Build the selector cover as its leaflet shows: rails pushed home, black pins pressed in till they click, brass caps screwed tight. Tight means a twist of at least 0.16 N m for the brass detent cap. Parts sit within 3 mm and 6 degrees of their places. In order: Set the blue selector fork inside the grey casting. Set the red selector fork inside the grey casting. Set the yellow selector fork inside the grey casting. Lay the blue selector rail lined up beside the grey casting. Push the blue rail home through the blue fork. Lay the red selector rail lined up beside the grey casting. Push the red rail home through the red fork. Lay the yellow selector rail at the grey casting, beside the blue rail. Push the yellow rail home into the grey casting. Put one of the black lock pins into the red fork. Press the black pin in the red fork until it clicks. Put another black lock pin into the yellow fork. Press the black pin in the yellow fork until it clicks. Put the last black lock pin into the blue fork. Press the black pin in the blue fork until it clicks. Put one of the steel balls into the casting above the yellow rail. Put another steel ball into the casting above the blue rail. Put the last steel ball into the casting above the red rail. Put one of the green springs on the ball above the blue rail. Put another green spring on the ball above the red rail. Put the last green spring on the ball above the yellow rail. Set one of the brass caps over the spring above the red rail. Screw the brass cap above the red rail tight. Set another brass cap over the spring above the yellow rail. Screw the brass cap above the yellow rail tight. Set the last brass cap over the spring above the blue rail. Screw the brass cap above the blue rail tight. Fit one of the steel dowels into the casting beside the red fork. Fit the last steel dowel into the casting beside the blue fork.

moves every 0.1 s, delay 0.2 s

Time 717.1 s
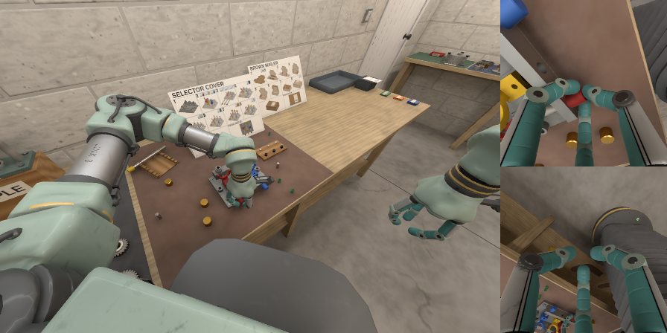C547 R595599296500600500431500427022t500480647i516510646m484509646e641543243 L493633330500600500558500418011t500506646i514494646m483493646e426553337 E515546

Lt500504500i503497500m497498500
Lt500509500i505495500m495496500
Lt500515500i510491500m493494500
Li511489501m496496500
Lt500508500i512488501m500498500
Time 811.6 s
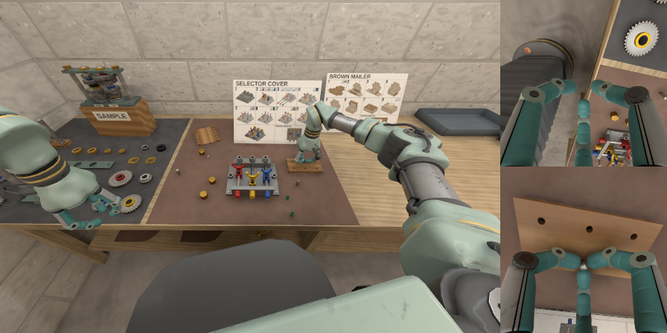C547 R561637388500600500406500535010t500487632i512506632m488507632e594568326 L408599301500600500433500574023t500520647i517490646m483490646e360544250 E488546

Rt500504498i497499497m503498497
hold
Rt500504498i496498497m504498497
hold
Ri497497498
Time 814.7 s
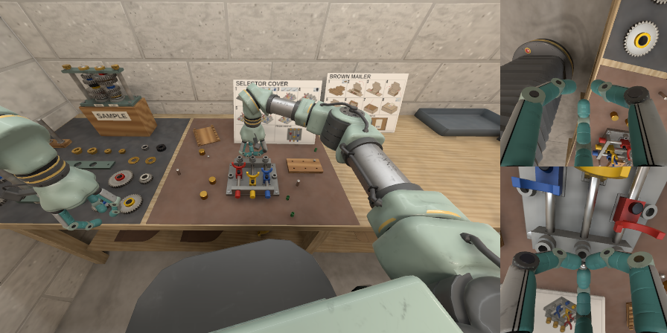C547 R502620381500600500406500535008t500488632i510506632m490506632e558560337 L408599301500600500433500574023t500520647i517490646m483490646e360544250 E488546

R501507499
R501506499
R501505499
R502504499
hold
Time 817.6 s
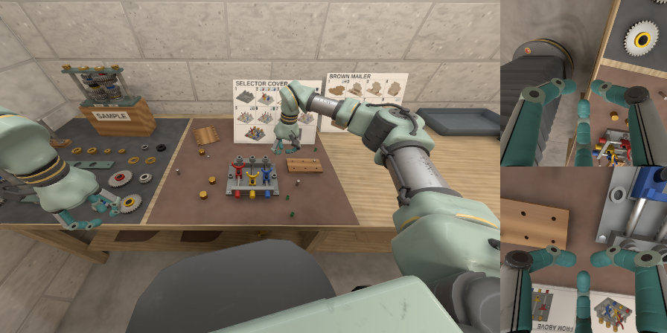C547 R537620384500600500406500535021t500481632i516509632m483509632e585559331 L408599301500600500433500574023t500520647i517490646m483490646e360544250 E488546

R574511505
R561513504
R543517503
R523516501
R510510500
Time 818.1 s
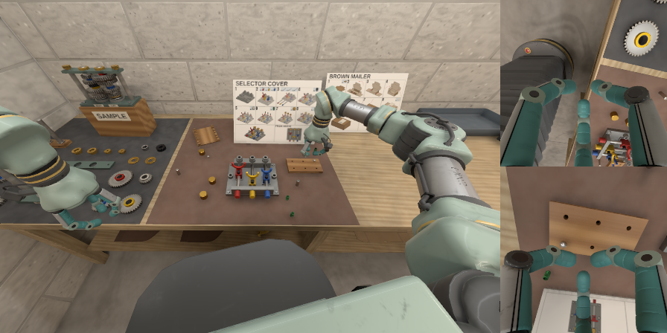C547 R565625387500600500406500535021t500481632i516509632m483509632e600561324 L408599301500600500433500574023t500520647i517490646m483490646e359544250 E488546

hold
hold
hold
hold
R500499499
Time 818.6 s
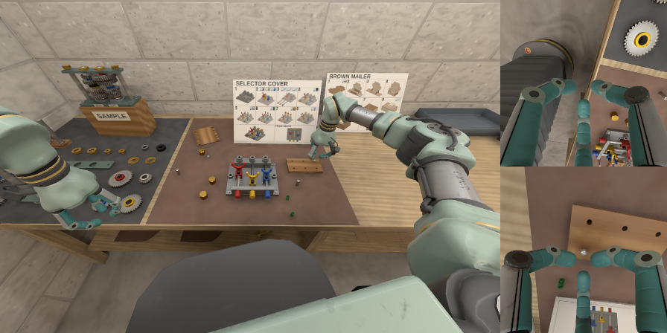C547 R574630387500600500406500535021t500481632i516509632m483509632e601563322 L408599301500600500433500574023t500520647i517490646m483490646e360544250 E488546

R499504499
R499513499
R499520498
R500522498
R500517498
R500509499
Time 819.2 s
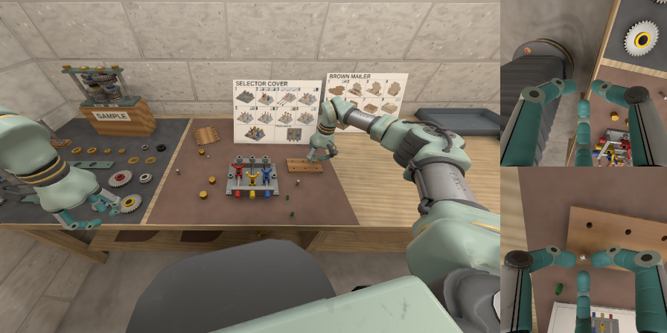C547 R573634387500600500406500535021t500481632i516509632m483509632e601565322 L408599301500600500433500574023t500520647i517490646m483490646e359544250 E488546

hold
hold
Rt500505501i496498501m504498501
hold
Rt500505500m504498500
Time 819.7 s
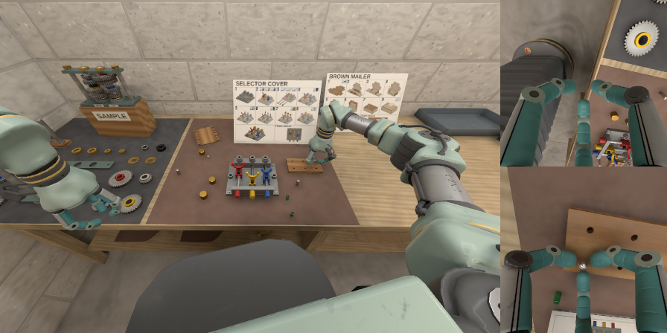C547 R573637387500600500406500535021t500481632i516509632m484509632e600567323 L408599301500600500433500574023t500520647i517490646m483490646e360544250 E488546

Rt500504500i496498500m505498500
Rt500504500i496498500m504498500
Rt500499500i496498500m504498500
Rt500500499i499499499m501499499
Rt500503498i496498497m504498497
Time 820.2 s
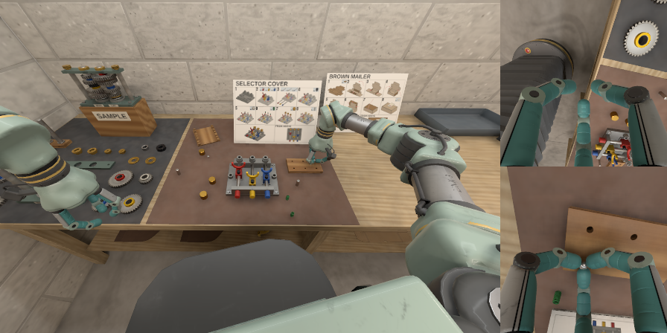C547 R573637387500600500406500535008t500488633i511506633m489506633e600567323 L408599301500600500433500574023t500520647i517490646m483490646e360544250 E488546

Rt500504498
Rm504498497
hold
hold
R500490499
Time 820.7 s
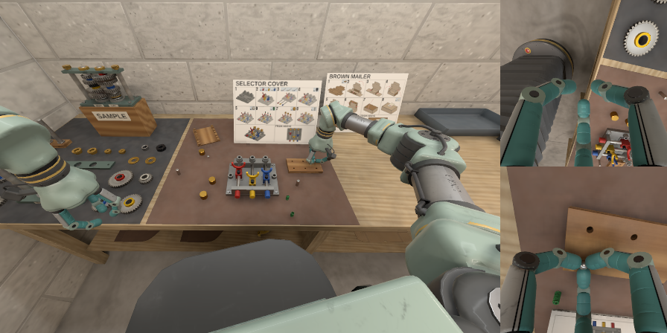C547 R573637387500600500406500535007t500488632i510506632m490506632e600567323 L408599301500600500433500574023t500520647i517490646m483490646e360544250 E488546

R497480498
R483471497
R466468494
R447471492
R435476491
R428480491
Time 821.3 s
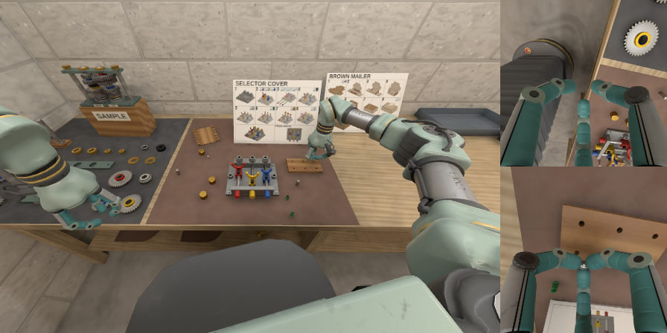C547 R569631387500600500406500535007t500488632i510506632m490506632e600564323 L408599301500600500433500574023t500520647i517490646m483490646e359544250 E488546

R426481491
R426481490
R427481490
R430482490
R436485491500500501500
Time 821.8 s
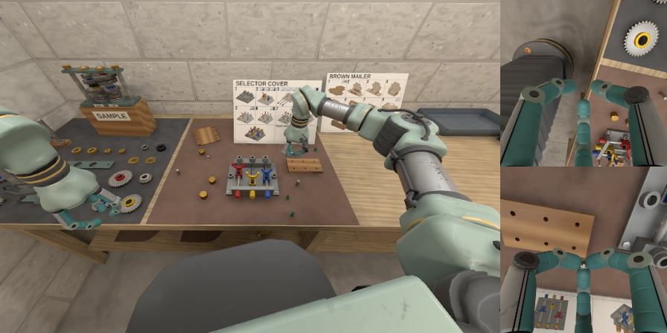C547 R542622384500600500406500535007t500488632i510506632m490506632e588560330 L408599301500600500433500574023t500520647i517490646m483490646e360544250 E488546

R452495493
R469504495
R486508497
hold
hold
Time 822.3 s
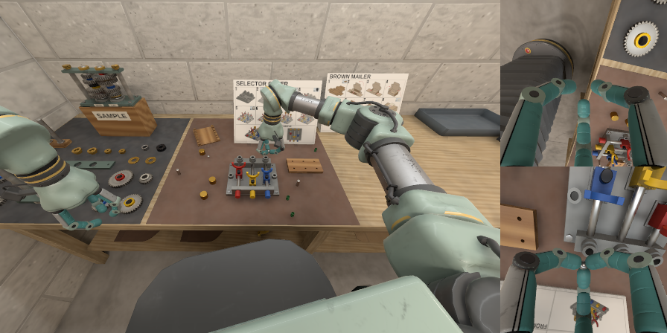C547 R518619381500600500406500535007t500488632i510506632m490506632e573559335 L408599301500600500433500574023t500520647i517490646m483490646e360544250 E488546

hold
hold
R500501499
R500503499i497497497m503497498
R500506499
R501508499
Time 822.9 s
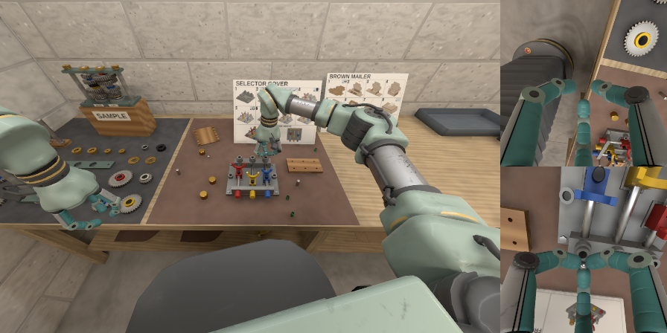C547 R516620381500600500406500535007t500488632i510506632m490506632e571560335 L408599301500600500433500574023t500520647i517490646m483490646e360544250 E488546

R501508499
R501507499
R501505499
R501503498
hold
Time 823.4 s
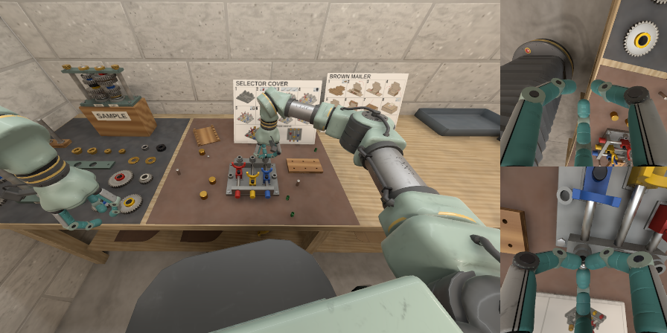C547 R516624381500600500406500535007t500488632i510505632m489506632e571562335 L408599301500600500433500574023t500520647i517490646m483490646e360544250 E488546

R501500499
hold
R501499499
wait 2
Lt500503501i503498501m497498501
Lt500518505i516491505m485491505
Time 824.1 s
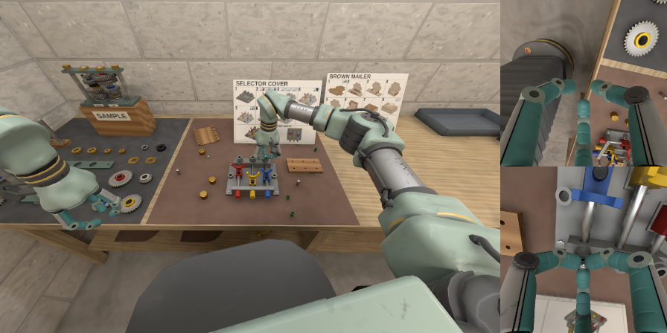C547 R516625380500600500406500535007t500488632i510505632m489506632e571563335 L408599301500600500433500574023t500520647i517490646m483490646e360544250 E488546

Rt500503498i497498499 Lt500536506i531482505m470483505
Lt500548502i539478503m457475501
Lt500539497i533481498m464479498
Lt500525494i526485494m474485494
Lt500513495
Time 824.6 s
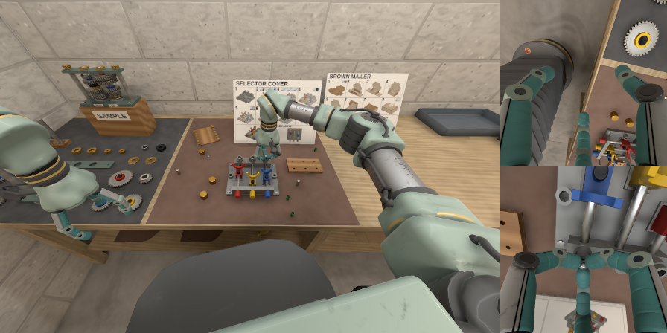C547 R516625380500600500406500535007t500488632i510505632m489506632e571563335 L408599301500600500433500574090t500555653i545474653m455474652e360544250 E488546

Lt500508497
Lt500504499
Lt500502499
hold
Rt500501499i498499499m502499499 Lt500499500i501500500
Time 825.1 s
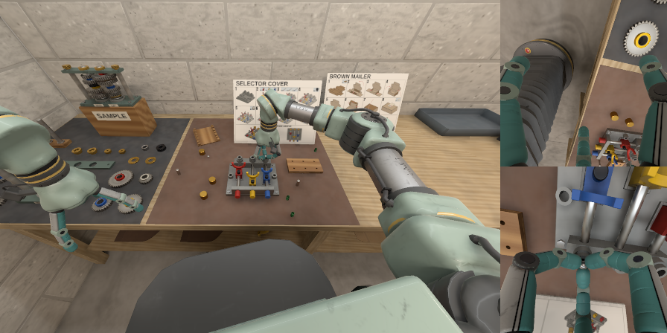C547 R516625380500600500406500535007t500488632i510505632m489506632e571563335 L408599301500600500433500574142t500583647i570459647m429459646e360544250 E488546

Rt500499500i501500500m499500500
Rt500498500i502501500m499501500
Rt500497500i503502500m497502500
Rt500496500i503502500m497502500
Rt500497500i503502500
Rm498501500
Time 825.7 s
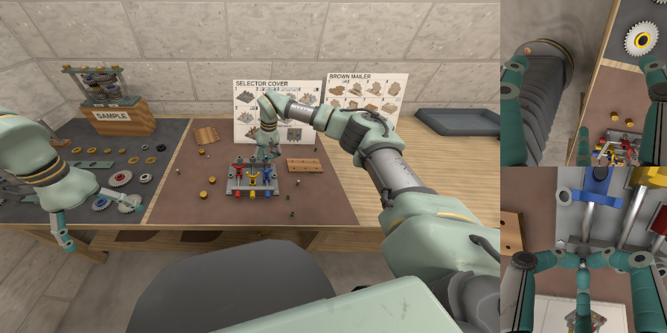C547 R516625380500600500406500535010t500486632i511506632m488506632e571563335 L408599301500600500433500574142t500582646i571459647m429459646e360544250 E488546

Rm499501500
R501492499t500497500i503502500m497502500
R501481499500499500500
R506470494500490500500i502502500
R515464486500476500500
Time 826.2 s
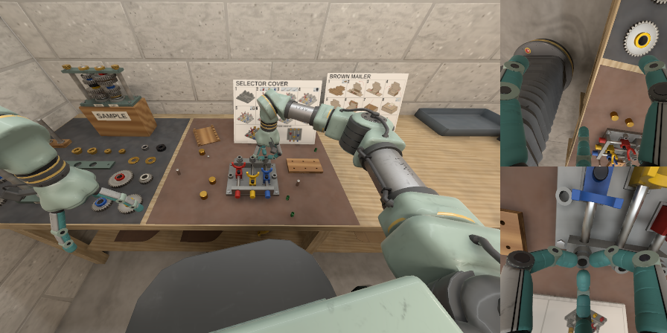C547 R516625380500600500406500535019t500482632i515508632m485509632e571563335 L408599301500600500433500574142t500582646i571459647m429459646e360544250 E488546

R528466474500462500500
R542471462500453500500
R552477453500448500500
R557480449500446500500
R558482447499445500500
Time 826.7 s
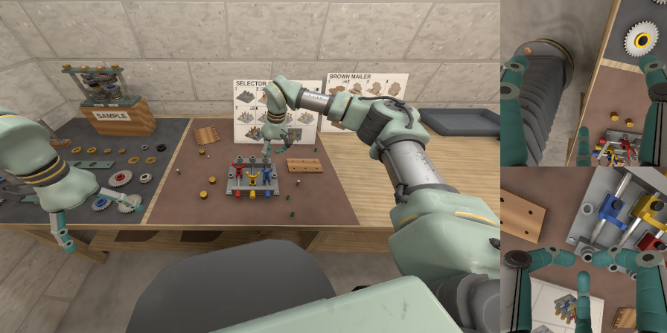C547 R523613374500600500400500502024t500480632i517510632m483510633e581554332 L408599301501600500433500574142t500582646i571459647m429459646e360544249 E488546

R557482447499445500500
R557482446499445499500
R557481447499445499500
R554483449499448499500
R549484453499452500500
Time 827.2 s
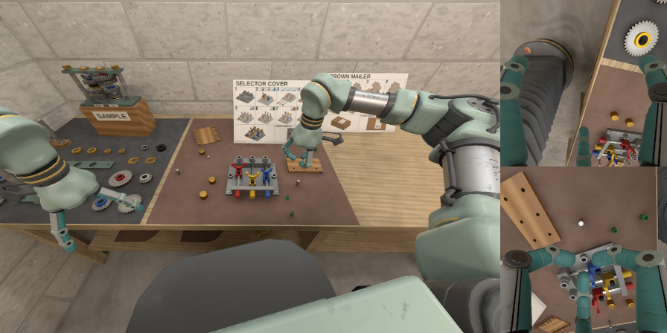C547 R543606356499600501421500438024t500480632i517510632m483510633e607547318 L408599301500600500433500574142t500582646i571459647m429459646e359544250 E488546

R540487461499460500500
R531489471499470500500
R519493482500480500500
R510496490
hold
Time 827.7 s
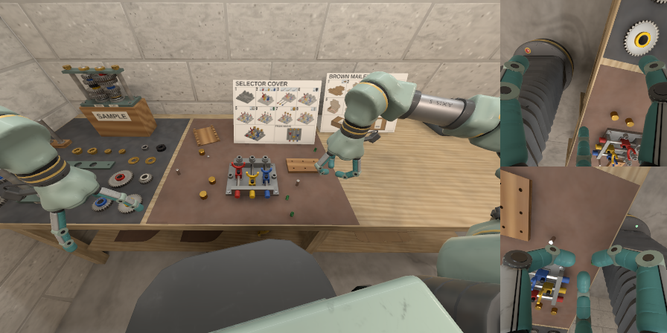C547 R564599337500600500480500402024t500480632i517510632m483510633e625545301 L408599301500600500433500574142t500582646i571459647m429459646e359544250 E488546

hold
hold
B501500500
B509498500
B521495500
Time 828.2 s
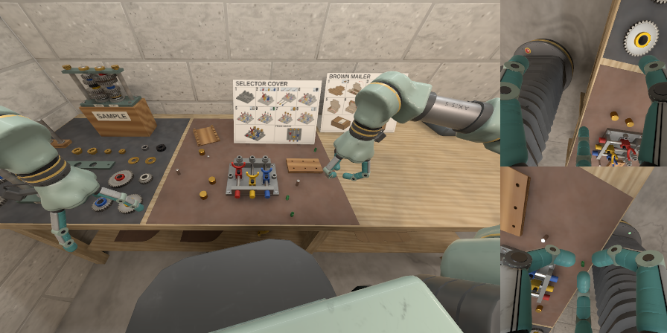C547 R567599334500600500489500401024t500480632i517510632m483510633e627545297 L408599301500600500433500574142t500582646i571459647m429459646e359544250 E488546

B534492500
B542490499
B545489499
B540491500
B529493500
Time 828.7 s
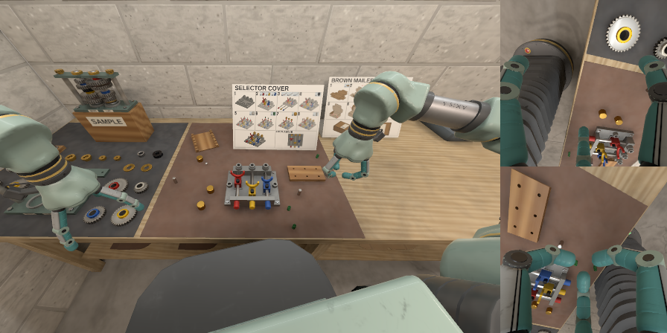C547 R567599335500600500489500401024t500480632i517510632m483510633e627545296 L408599302500600500433500574142t500582646i571459647m429459646e360544249 E488546

B515497500
hold
hold
hold
R499500503
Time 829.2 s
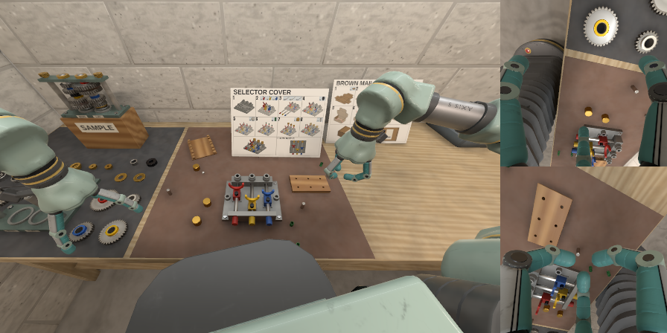C547 R567599333500600500489500401024t500480632i517510632m483510633e627545296 L408598300500600500433500574142t500582646i571459647m429459646e359544249 E488546

hold
hold
hold
hold
hold
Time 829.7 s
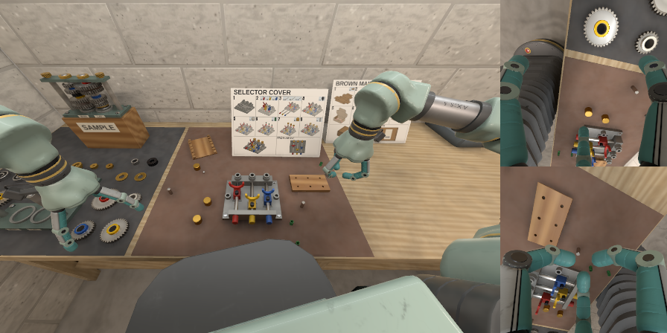C547 R567599334500600499489499401024t500480632i517510632m483510633e627545297 L408599301500600500433500574142t500582646i571459647m429459646e359544250 E488546

hold
hold
L506502509500503500500t500497500i498501500m503501500
L512504520500506500500t500488500i490505500m510506500
L522508537500511500500t500488500i490505500m511506500
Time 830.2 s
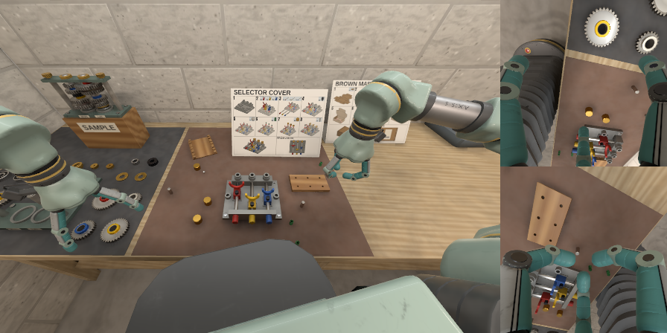C547 R567599334500600500489500401024t500480632i517510632m483510633e627545298 L408599302500600500433500574142t500582646i571459647m429459646e359544250 E488546

L530511551500515500500t500490500i491505499m510506500
L536515561500519500500t500493500i491505499m510506500
L539516566501521500500t500495500i491506500m510506500
L540517568501521500500t500495500i490506500m510506500
L541516568501521500500t500494500i489506500m510506500
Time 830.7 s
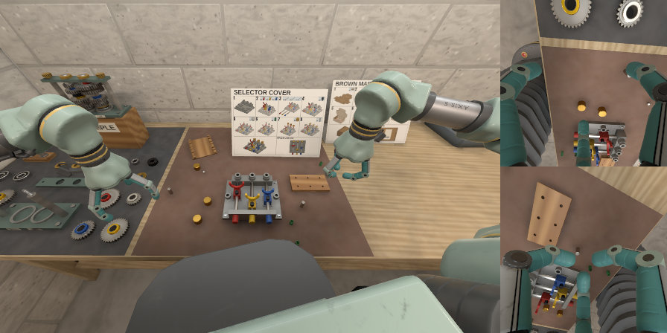C547 R567599334500600500489500401024t500480632i517510632m483510633e627545297 L418603319500600499447501585113t500566647i556467647m445468647e366544266 E488546

L541516568501521500500t500493500i490506500m510506500
L540516569501521500500t500492500i490506500m510506499
L540516569501521500500t500491500i490506496m510506495
L540517568501521500500t500491500i490506492m510506490
L538516566501521500500t500491500i489506488m511506488
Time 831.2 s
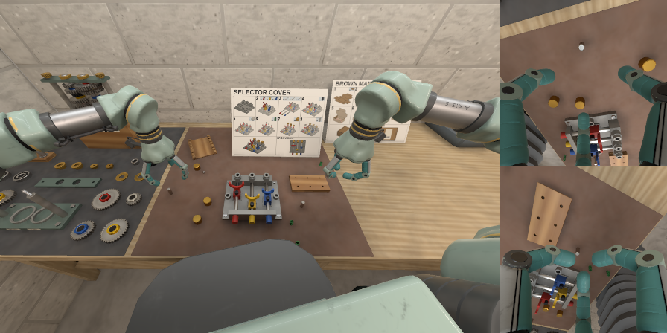C547 R567599334500600500489500401024t500480632i517510632m483510633e627545297 L433609344500600499471501596086t500557647i543475647m459476647e386546291 E488546

L535515560501519500500t500489496i490506490m510506491
L525517544501516500500t500488491i490506493m510505495
L515518526502512500500t500489488i491505497m509505498
L505516511t500488490i495503499m505503499
L500512503t500490494i496502500m504503500
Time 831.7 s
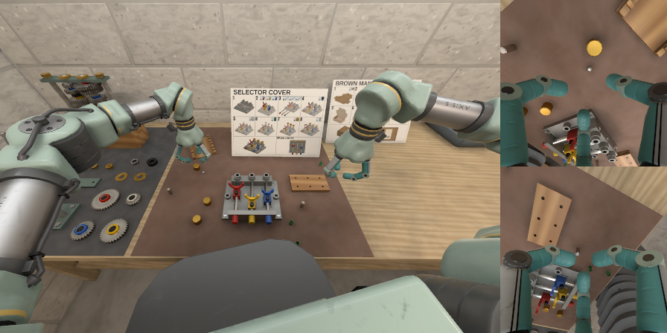C547 R567599334500600500489500401024t500480632i517510632m483510633e626545297 L448617371500600499500501600046t500538641i524486633m477486633e414550308 E488546

L499507500501501500500t500492497i496502500m504502500
L499506498t500495499i496502500
L500505498t500496500m502501500
L500505498t500495500
L499505498t500497499i499501499m502501499
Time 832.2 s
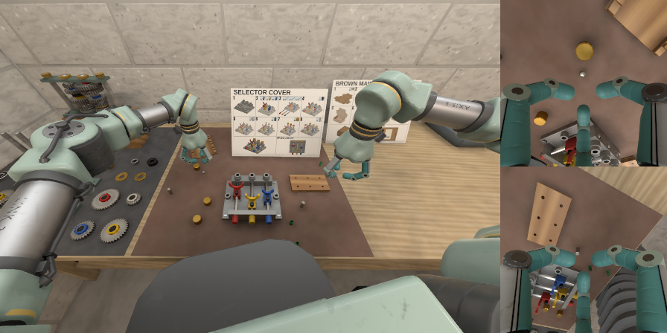C547 R567599334500600500489500401024t500480632i517510632m483510633e627545297 L449622373500600500505500600027t500525632i518490632m483490633e418554310 E488546

L499505498t500496498i496502497m505503497
L499505498t500500501i499500500m501501500
L499505499t500498500i497502499m502501499
L499505499t500499501i502499502m497498502
L499505498
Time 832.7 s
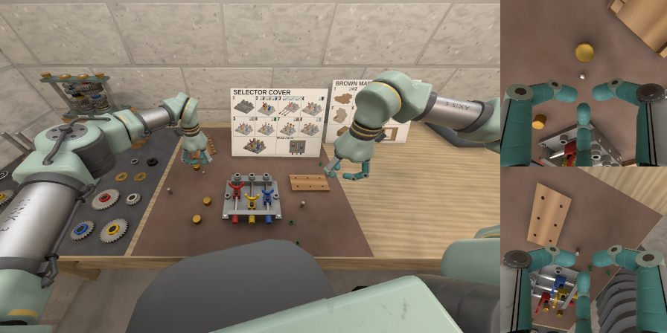C547 R567599334500600500489500401024t500480632i517510632m483510633e627545297 L449625373500600500505500600020t500521632i515491631m486492631e418555310 E488546

L500505498
L500505498
L499505498
L499504498
L499504498
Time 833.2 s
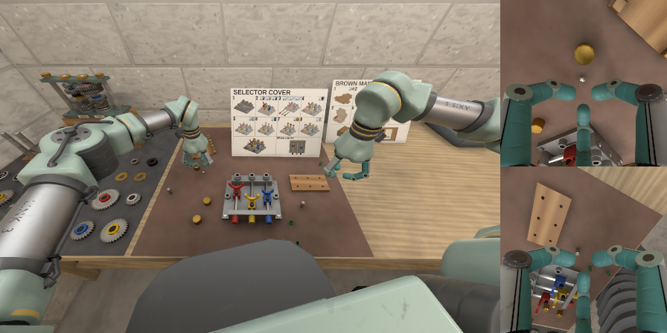C547 R567599334500600500489500401024t500480632i517510632m483510633e627545297 L449627373500600500505500600022t500519632i516490633m484490633e418557310 E488546

L499505498
L500505498
L500505498
L500505498
L499505498
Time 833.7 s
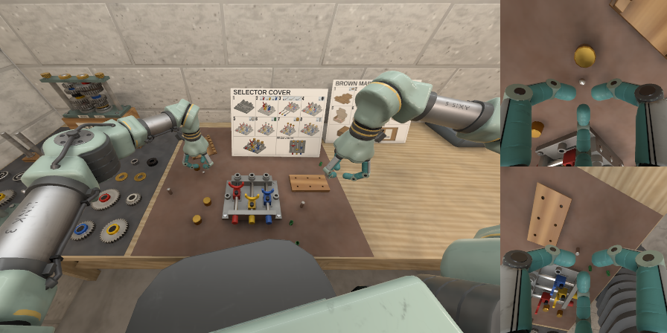C547 R567599334500600500489500401024t500480632i517510632m483510633e627545297 L449630373500600500505500600022t500519632i517490633m484490633e419559310 E488546

L499505498
L499505498
L499505499
L500505499
hold
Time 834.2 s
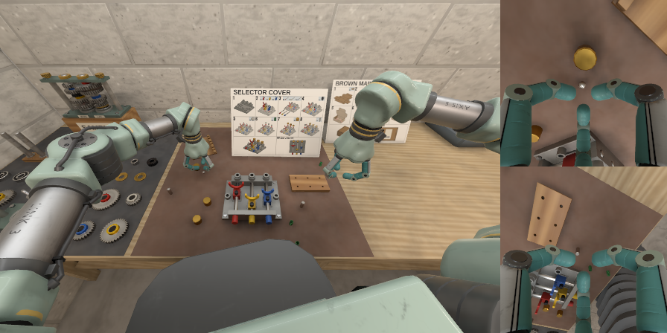C547 R567599334500600500489500401024t500480632i517510632m483510633e627545297 L449632373500600500505500600022t500519632i517490633m484490633e419560310 E488546

hold
L499499498
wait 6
L499498497
hold
hold
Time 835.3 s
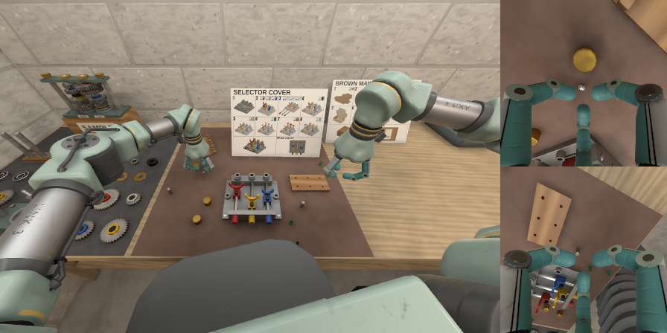C547 R567599334500600500489500401024t500480632i517510632m483510633e627545297 L449634373500600500505500600022t500519632i517490633m484490633e419561310 E488546

hold
L499508498
L500517497
L500523497
L500521497
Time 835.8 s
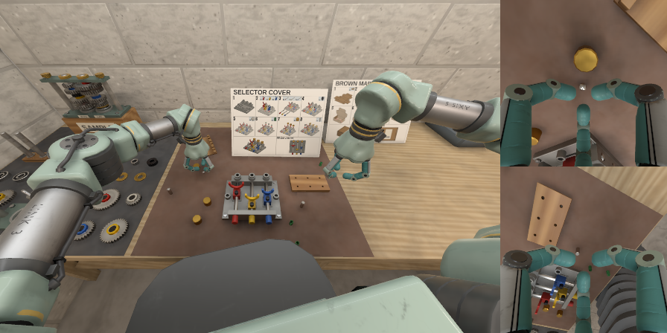C547 R567599334500600500489500401024t500480632i517510632m483510633e627545297 L449634373500600500505500600022t500519632i517490633m484490633e419561310 E488546

L499513498
hold
hold
Lt500496500i497502500m503502500
Lt500495500i496502500m504502500
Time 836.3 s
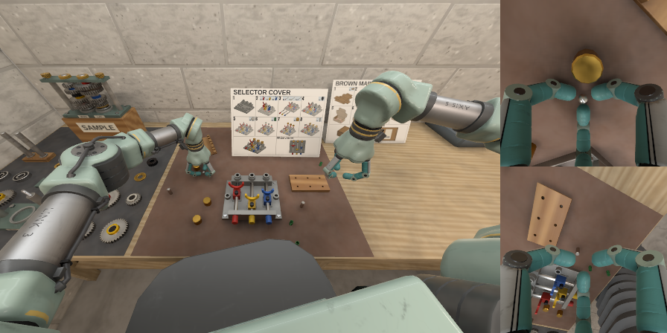C547 R567599334500600500489500401024t500480632i517510632m483510633e627545297 L449641372500600500505500600022t500519632i517490632m484490632e420566310 E488546

Lt500495500
Lt500496500i496502500m504502500
Lt500496500i496502500m504502500
Li496502500m504502500
Lt500496500i496502500m504503500
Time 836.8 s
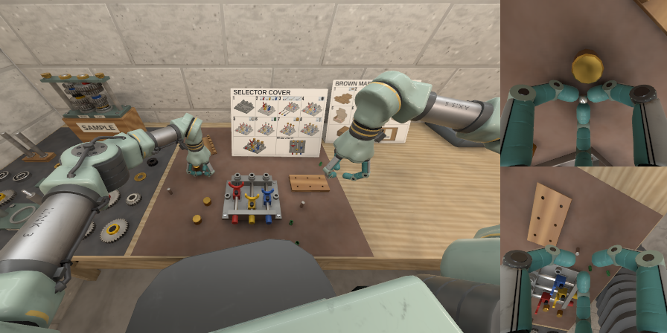C547 R567599334500600500489500401024t500480632i517510632m483510633e626545297 L449641372500600500505500600013t500514632i513492632m487492632e420566310 E488546

Lt500500499i498501499m501501499
Lt500498498i496503497m504503497
hold
Lt500497498i496503497
Lt500497499m504502498
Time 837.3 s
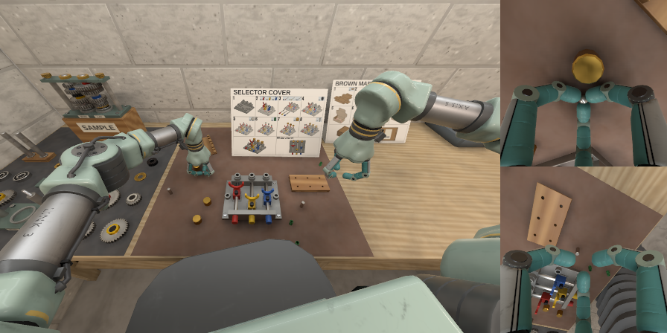C547 R567599334500600500489500401024t500480632i517510632m483510633e626545297 L449641372500600500505500600008t500512632i511494632m489494632e420566310 E488546

Li496502498
hold
hold
L499490498
L502480497
L513469493500499500500
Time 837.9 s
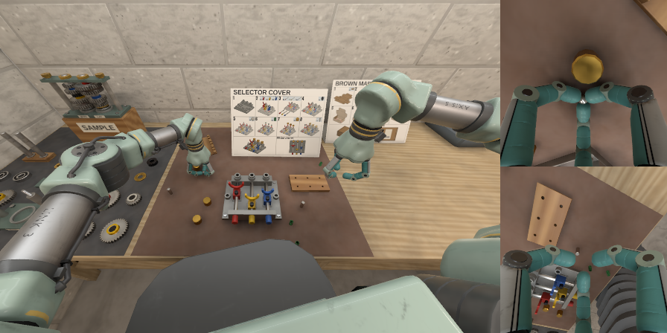C547 R567599334500600500489500401024t500480632i517510632m483510633e626545297 L449641372500600500505500600008t500511632i511494632m489494632e420566310 E488546

L529464486
L545464480500499500500
L556467475500498500500
L561469473
L562471472
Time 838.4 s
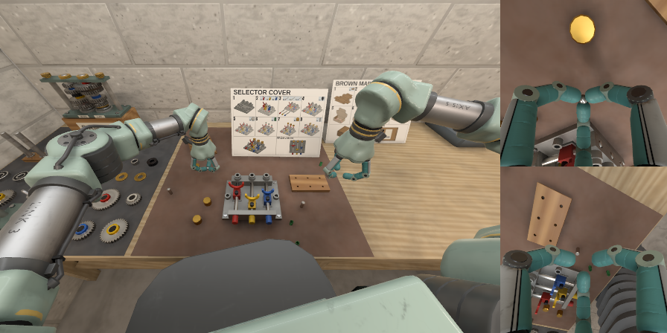C547 R567599334500600500489500401024t500480632i517510632m483510633e627545297 L456631369500600500504500600008t500511632i511494632m489494632e419559310 E488546

L560472473500498499500
L555476475
L542488480
L527500486499499500500
L513505492
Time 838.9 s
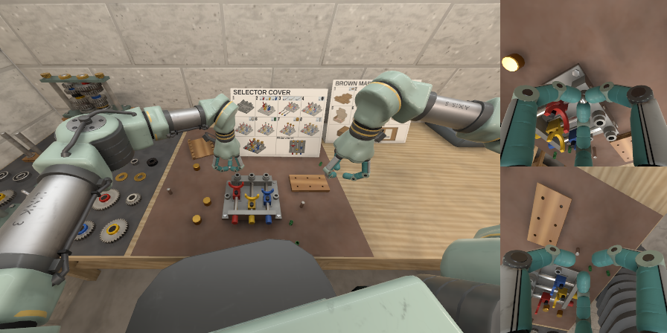C547 R567599334500600500489500401024t500480632i517510632m483510633e626545297 L481620359500600500501499600008t500511632i511494632m489494632e428552312 E488546

hold
L500501498
hold
hold
L499501498
L499503498
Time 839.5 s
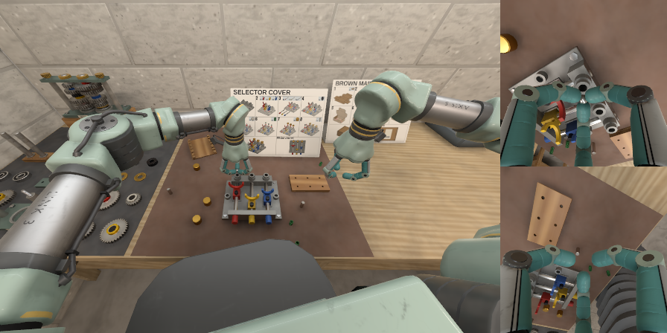C547 R566599334500600500489500401024t500480632i517510632m483510633e626545297 L488620356500600500500500600008t500511632i511494632m489494632e432552313 E488546

L499506498
L499508499
L499508499
L499506499
L499504499
